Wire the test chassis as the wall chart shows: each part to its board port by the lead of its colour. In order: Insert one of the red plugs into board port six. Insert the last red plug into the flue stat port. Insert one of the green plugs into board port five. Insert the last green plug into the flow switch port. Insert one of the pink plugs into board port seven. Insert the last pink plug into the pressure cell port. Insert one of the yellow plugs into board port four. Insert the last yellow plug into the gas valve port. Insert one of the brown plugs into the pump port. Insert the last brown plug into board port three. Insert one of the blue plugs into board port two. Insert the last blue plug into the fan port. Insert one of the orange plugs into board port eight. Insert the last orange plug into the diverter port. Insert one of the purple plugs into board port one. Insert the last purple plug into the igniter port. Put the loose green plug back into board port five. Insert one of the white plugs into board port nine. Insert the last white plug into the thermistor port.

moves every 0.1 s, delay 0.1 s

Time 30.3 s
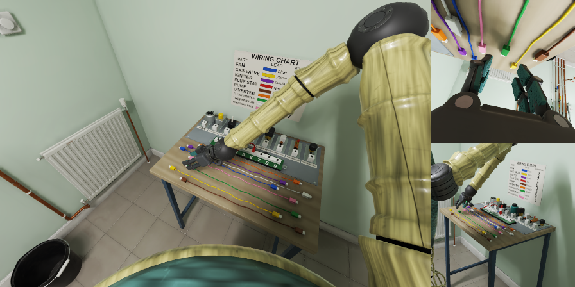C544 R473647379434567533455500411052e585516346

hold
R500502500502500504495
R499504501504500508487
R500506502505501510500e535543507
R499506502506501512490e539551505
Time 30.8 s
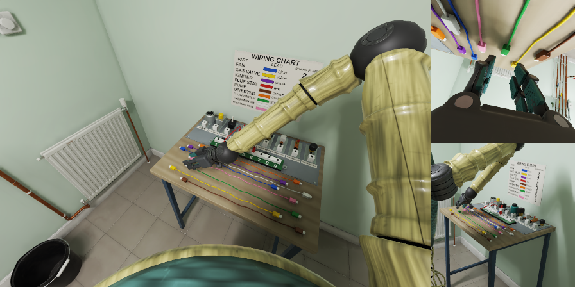C544 R472648380429561536455500411039e591523348

R498505501507500513500e540558503
R499505501507501513495e540561500
R500506502506501512500e534558498
R499509501505501511497e530556496
R498509501504500507500
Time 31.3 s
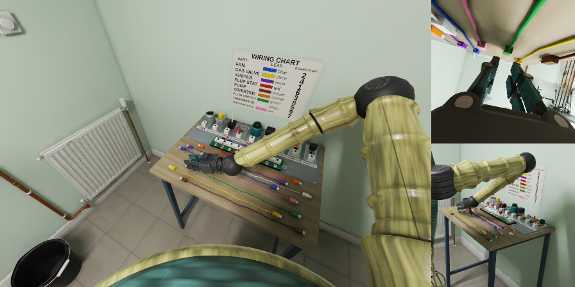C544 R472652381418538544453500412023e612557349

R499510500503500504500
R498509500
R499509500500500501500
R499505501
hold
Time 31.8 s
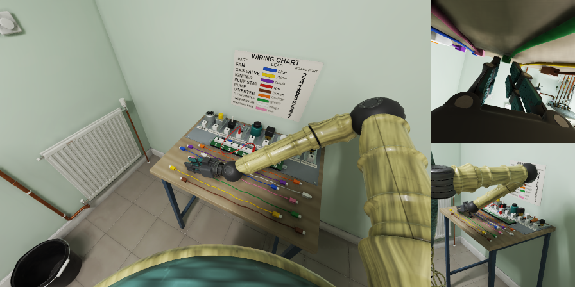C544 R472656381417534544453500412023e615565349

hold
R500499499500500500485
hold
R500500500
hold
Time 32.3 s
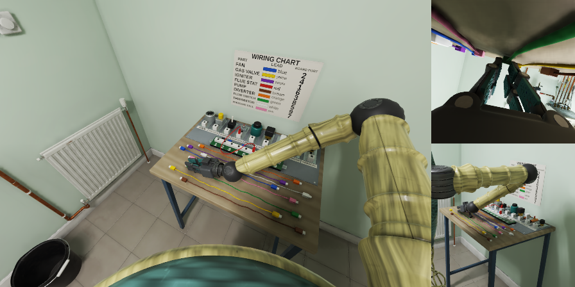C544 R472656381417534544453500412015e615566349

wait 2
R499491500
R500481500
R502469501499500498500
R505462502499500497500
R511463505497500493500
